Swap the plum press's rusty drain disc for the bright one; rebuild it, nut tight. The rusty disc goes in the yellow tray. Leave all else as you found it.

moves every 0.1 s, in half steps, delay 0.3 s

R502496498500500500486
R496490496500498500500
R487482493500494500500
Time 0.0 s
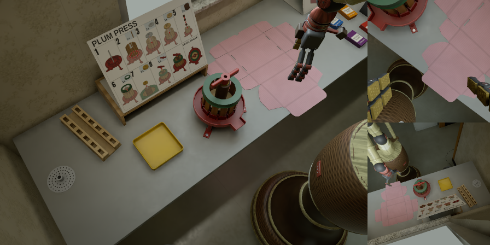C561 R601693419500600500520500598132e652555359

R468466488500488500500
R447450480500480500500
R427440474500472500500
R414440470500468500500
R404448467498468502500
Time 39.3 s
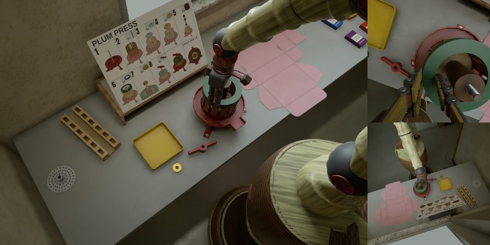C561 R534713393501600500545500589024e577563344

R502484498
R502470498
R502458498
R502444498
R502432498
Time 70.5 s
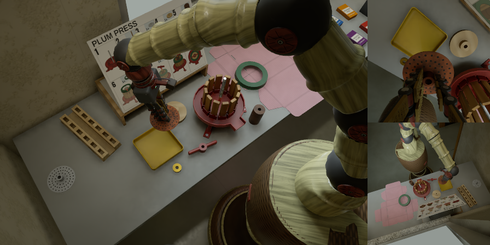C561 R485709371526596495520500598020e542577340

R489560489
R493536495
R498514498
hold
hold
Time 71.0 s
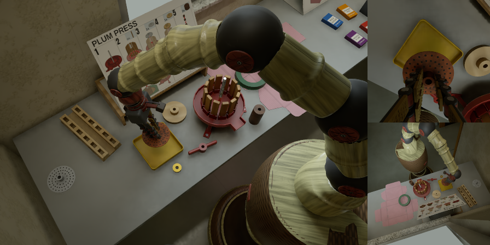C561 R479727367525597495520500598020e533587341

hold
hold
hold
R502498502
hold
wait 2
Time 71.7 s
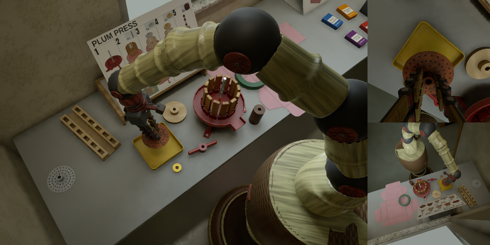C561 R478729367524597495520500598020e532589342

R504504500
R504518498
R506540497
R506556495
R506568495
R506568497
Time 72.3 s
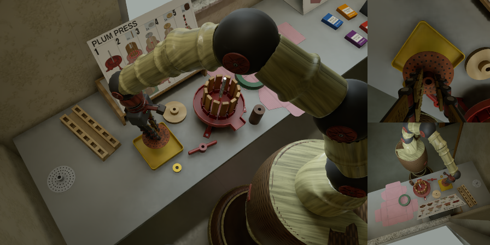C561 R479731367524597495520500598020e531590342

R506556497
R504542500502502500516
R502526500
R502518500
hold
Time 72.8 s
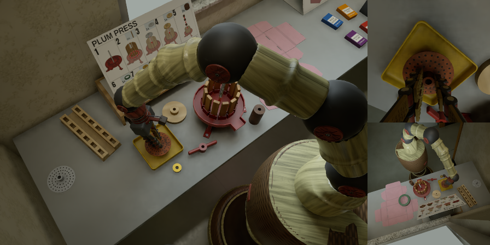C561 R480748366525597495520500598020e525600345

hold
R502496498
hold
hold
hold
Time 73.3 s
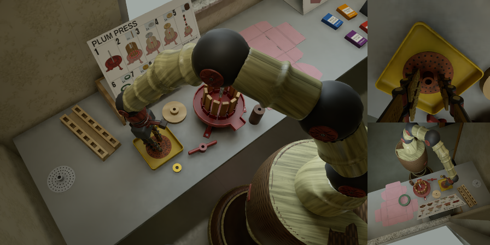C561 R480753367525597495521499598036e523603345

R502484500
R502470500500498500500
R496446498500492502500
R491430491500484500500
R476424483500466500500
R467436472500450498500
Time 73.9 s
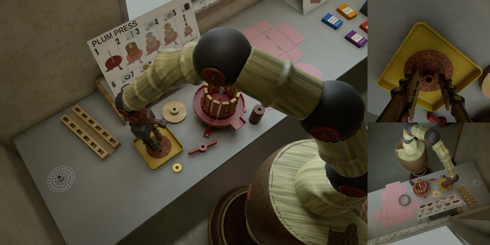C561 R480749366525597495520499598036e525600344

R452446465500438498500
R441454462500434500500
R435464461498432500500
R431474462498432500500
R427480462500432500500
